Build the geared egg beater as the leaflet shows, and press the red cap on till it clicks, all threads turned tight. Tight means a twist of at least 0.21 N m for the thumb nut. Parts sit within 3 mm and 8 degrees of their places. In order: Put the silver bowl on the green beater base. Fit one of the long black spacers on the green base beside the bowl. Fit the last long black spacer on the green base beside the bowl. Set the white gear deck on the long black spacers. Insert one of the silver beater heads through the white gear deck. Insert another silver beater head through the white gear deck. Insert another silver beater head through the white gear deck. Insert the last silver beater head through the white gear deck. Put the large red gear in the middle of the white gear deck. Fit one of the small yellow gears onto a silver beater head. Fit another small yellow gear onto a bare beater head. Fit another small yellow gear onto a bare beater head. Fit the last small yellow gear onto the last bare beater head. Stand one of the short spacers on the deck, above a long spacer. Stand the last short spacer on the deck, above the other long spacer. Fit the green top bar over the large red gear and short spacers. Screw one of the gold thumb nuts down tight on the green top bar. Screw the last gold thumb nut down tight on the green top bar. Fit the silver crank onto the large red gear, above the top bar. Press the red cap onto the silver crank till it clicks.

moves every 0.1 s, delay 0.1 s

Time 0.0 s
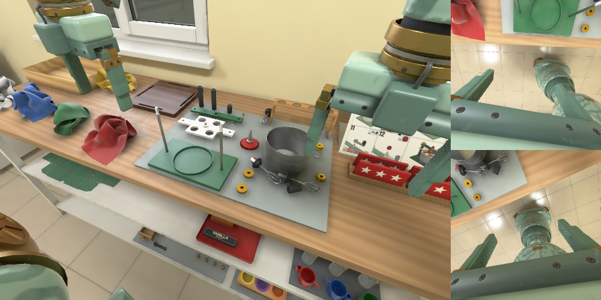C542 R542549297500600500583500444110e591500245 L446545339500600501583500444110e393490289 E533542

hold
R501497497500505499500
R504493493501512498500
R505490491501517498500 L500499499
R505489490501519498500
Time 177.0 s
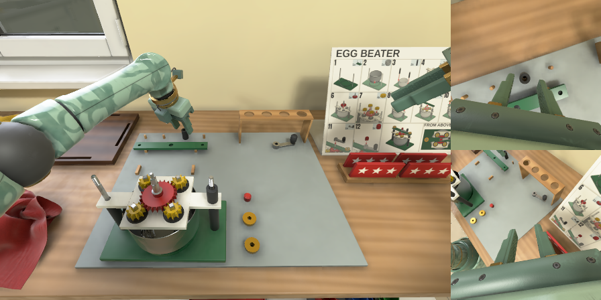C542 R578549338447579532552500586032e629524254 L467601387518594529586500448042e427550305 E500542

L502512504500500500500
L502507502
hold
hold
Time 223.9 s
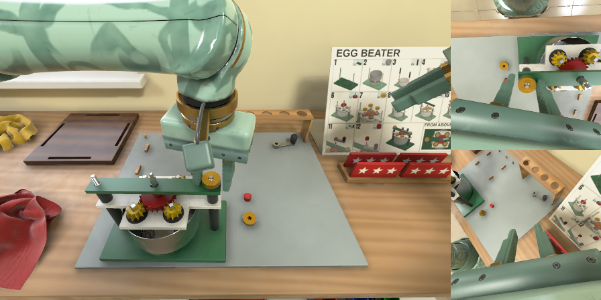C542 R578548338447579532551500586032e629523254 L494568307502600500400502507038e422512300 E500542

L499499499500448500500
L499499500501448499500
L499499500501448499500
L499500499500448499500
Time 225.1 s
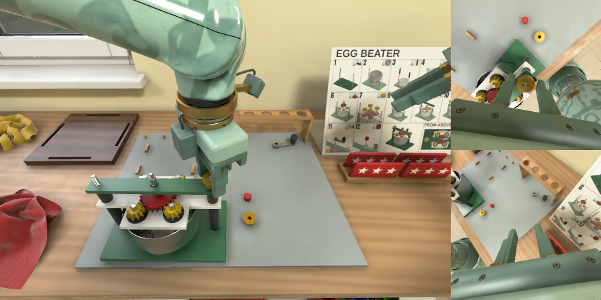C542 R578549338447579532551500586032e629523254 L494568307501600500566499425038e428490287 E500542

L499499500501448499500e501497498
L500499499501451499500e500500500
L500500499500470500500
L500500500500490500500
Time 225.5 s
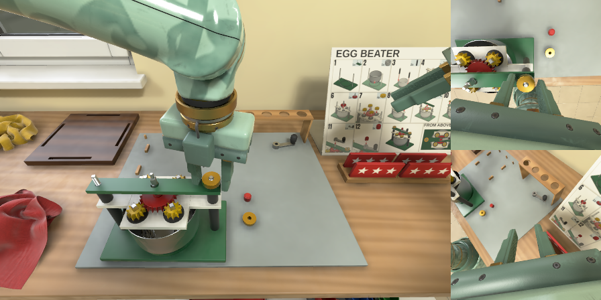C542 R578549338447579532551500586032e629523254 L494568307502600500598499480038e428489287 E500542

L500499500
L500499499500500500480
hold
hold
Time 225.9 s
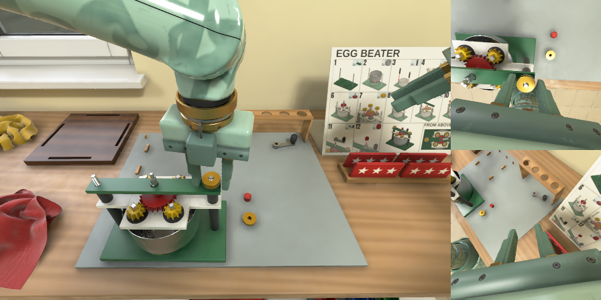C542 R578549338447579532551500586032e629523254 L494568307502600501598499482029e428489287 E500542

hold
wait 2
L500500500500522500500
L500500500500544500500
L501500500500552500500
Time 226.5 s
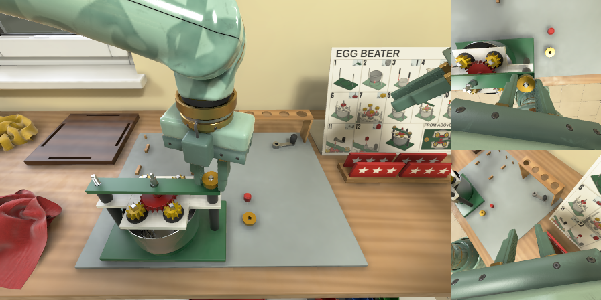C542 R578549338447579532551500586032e629523254 L494568307502600501588499452029e426493290 E500542

L501500499500553501500
L501500499500553501500
L502499499499553501500
L502499499500553501500
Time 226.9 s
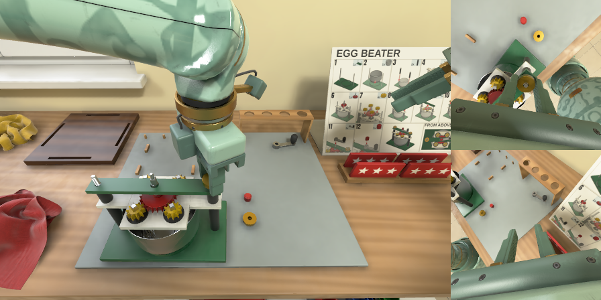C542 R578549338447579532551500586032e629523254 L494568307501600500528500404029e423503296 E500542

L502499499500553500500
L502499499500553500500
L503499499500553500500
L503499499499553500500
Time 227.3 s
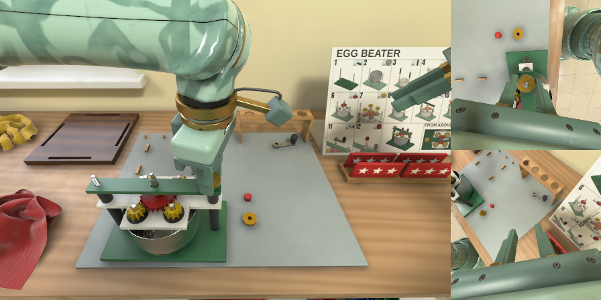C542 R578549338447579532551500586032e629523254 L494568307501600501451501413029e422514300 E500542

L503499499499553500500
L503499499500553500500
L503499499500553500500
L503499499500552501500e506527507
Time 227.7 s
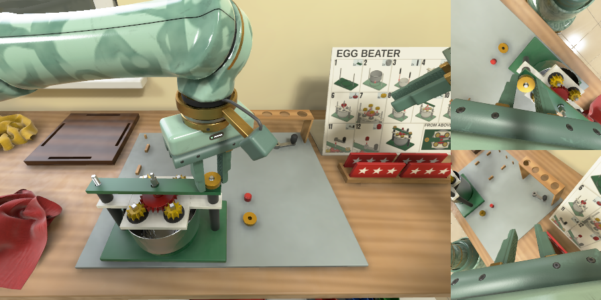C542 R578549338447579532551500586032e629523254 L494568307502600501404502473029e422523303 E500542

L503498499500553501500
L504498499500553500500
L504498499500553500500e505517503
L503498499500553500500e503508501
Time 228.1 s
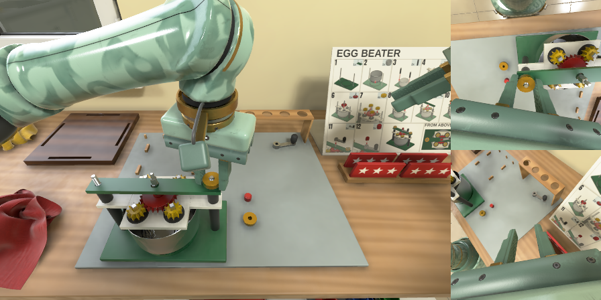C542 R578548338447579532551500586032e630523254 L494568307501600501413501549029e425533305 E500542

L503498499500553501500e501501500
L503498499500553501500e501499500
L503498499500553501500e502501501
L503498499500553501500e502501501
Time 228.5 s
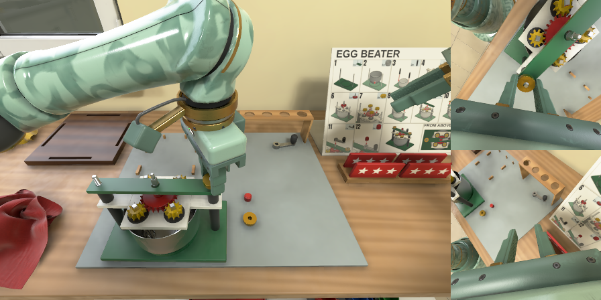C542 R578549338447579532551500586032e629523254 L494568307501600500473500596029e425534305 E500542

L503498499500553501500e502503501
L502498499500553500500
L502498500500553500500
L503498500501553500500
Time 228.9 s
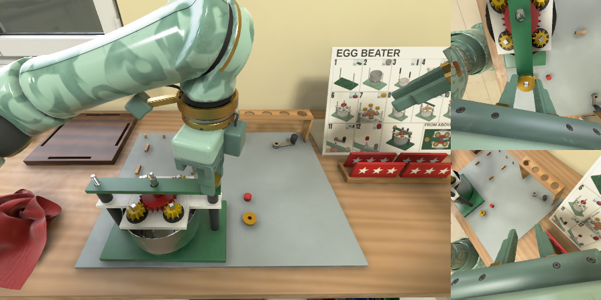C542 R578548338447579532551500586032e629523254 L493568306501600500550499587028e426538306 E500542

L503498501501549500510
L503498501501531500500
hold
hold
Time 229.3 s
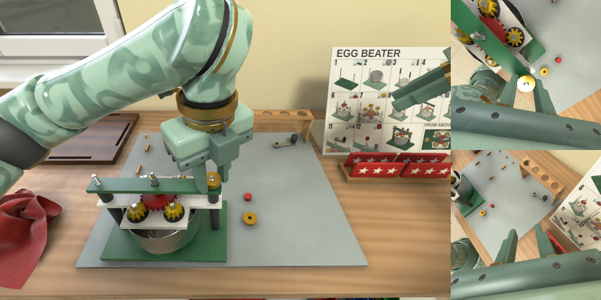C542 R578548338447579532551500586032e629523254 L493568306501600500583499555028e428542306 E500542

hold
hold
L502499500500501500500
L500499499
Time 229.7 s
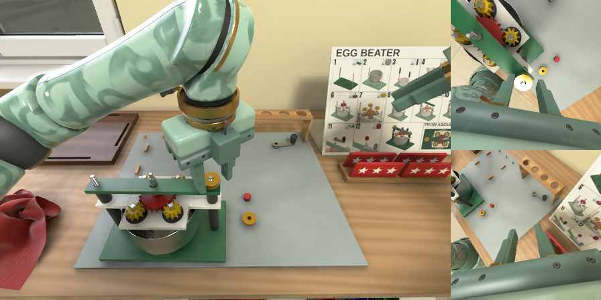C542 R578548338447579532551500586032e629523254 L494567307501600500584499555039e428542306 E500542

hold
hold
L500500499500478499500
L499500499500456499500e494488499
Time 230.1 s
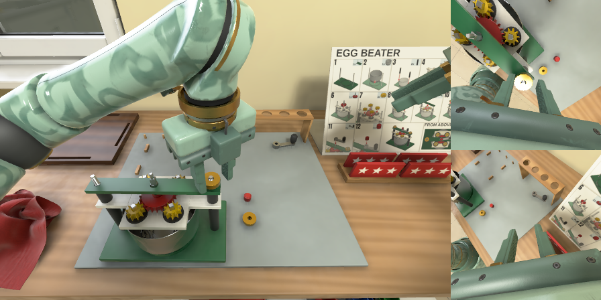C542 R578548338447579532551500586032e629523254 L494567307502600500576499565038e428541306 E500542

L499499499500448499500
L499499499500448499500
L499500500500448499500
L499500500500448499500
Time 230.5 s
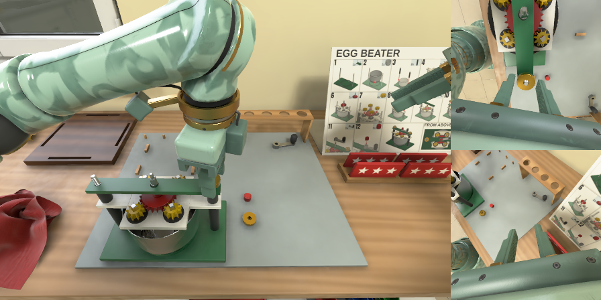C542 R578549338447579532551500586032e629523254 L494568307501600501508499600038e425532305 E500542

L499499499500448499500e494480496
L499499499500448499500
L500499499500448499500
L500499499500448499500
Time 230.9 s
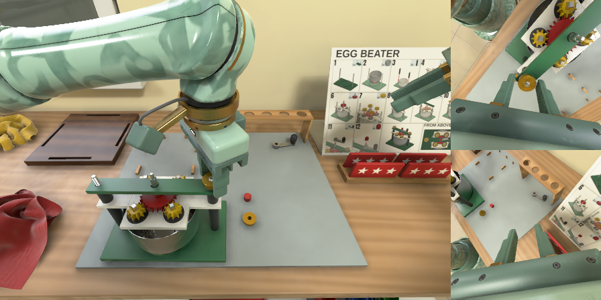C542 R578549338447579532551500586032e629523254 L494568307501600500435501576038e423523303 E500542

L499500499500448499500
L499500499501448499500
L499499500501448499500
L499499500500448499500
